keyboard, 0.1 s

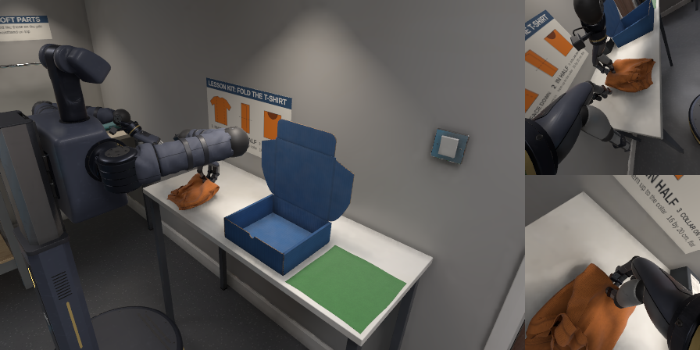R -229 672 1307, -10 99 -10, 70 15 70, 0, tips 17 43 122, 21 59 125, 4 58 125, -13 53 122, -28 55 109. L -453 616 1371, 16 99 -5, -96 16 21, 96, tips 15 12 123, 21 -106 124, 4 -106 125, -12 -107 122, -28 -101 104. Base. Camera 1549, 1 44 90, 100 -1 0

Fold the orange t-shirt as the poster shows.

R> a2 r9 s3 x1
